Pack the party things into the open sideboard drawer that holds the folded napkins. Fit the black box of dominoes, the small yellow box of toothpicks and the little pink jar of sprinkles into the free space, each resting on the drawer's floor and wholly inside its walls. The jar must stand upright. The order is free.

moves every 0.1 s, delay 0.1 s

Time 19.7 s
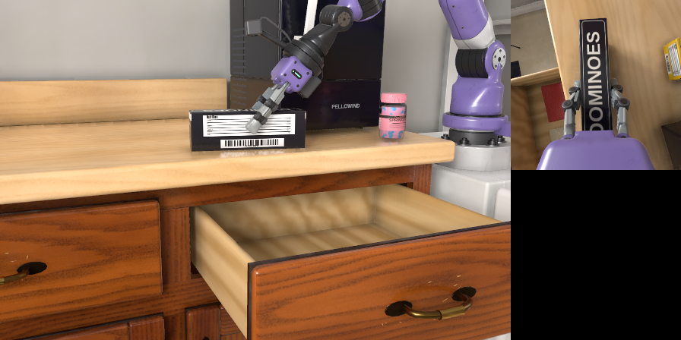C513 R499526445437577489483500598039

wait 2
R501491500500500500490
R505482498
R517480490500498501500
R530484482500496501500
R537491473500496500500
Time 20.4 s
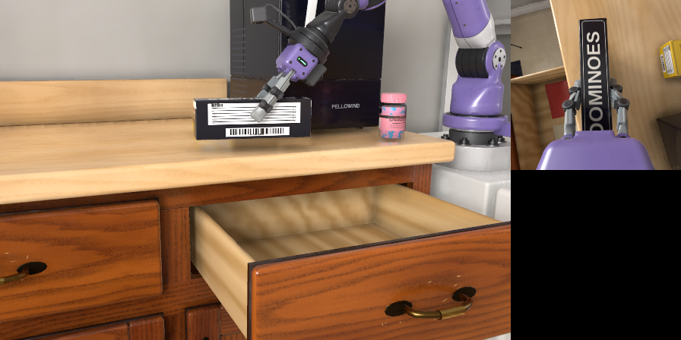C513 R504520442437577488481500598039

R539498465499496500500
R535505460499495500500
R530511457500494500500
R524518454500494500500
R518522453499495500500
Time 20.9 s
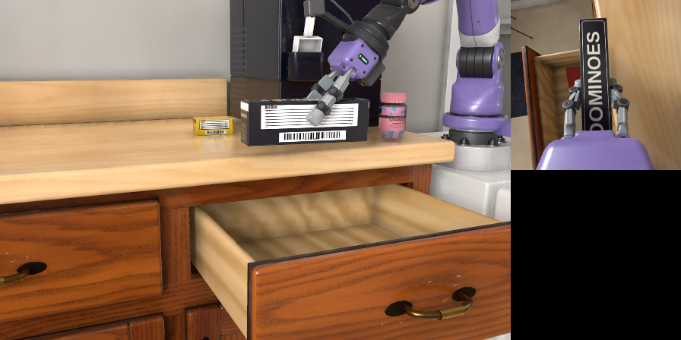C513 R522522421438577482472499596039

R512527455499495500500
R508532457500495500500
R503536461500496500500
R500539466499497500500
R498542473
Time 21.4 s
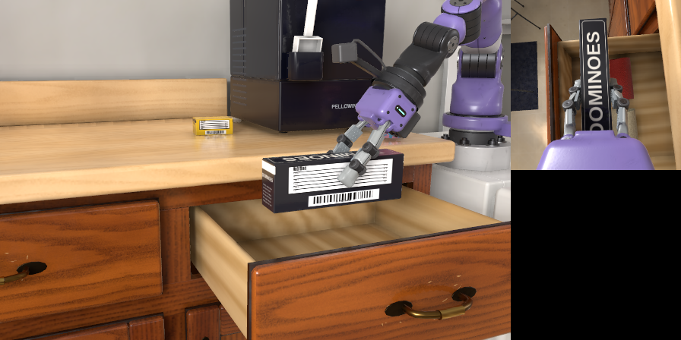C513 R526540398440577478465499594039

R497542480499499501500
R498534488
R499524495
R499512498
hold
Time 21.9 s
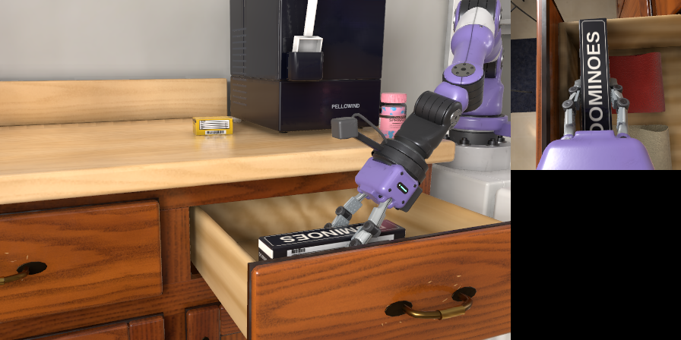C513 R525559391440577477464500593039

hold
hold
R501509498
R502518496
R503520496
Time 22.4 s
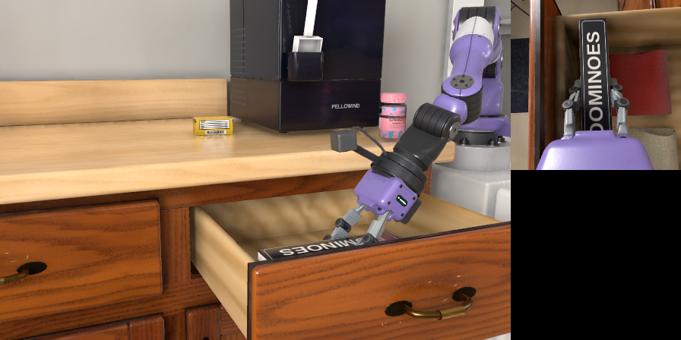C513 R525563390440577477464500593039

R502517497
R501513498
R500509499
R500504500
hold
